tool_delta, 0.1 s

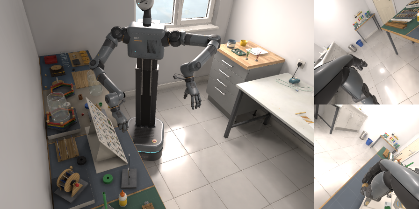R -168 1061 1104, 3 100 -6, 60 -6 -80, 9, tips 17 34 123, 24 58 124, 6 59 124, -13 40 59. L 265 872 1187, 1 100 0, -44 0 90, 96, tips 17 13 122, 29 -106 123, 6 -107 125, -18 -107 121. Base. Camera 1143, 3 61 80, 100 -6 0

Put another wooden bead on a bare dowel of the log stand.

R499485456500500505491t501509498i500496499m500496498r500500499 L500500500 B500500500
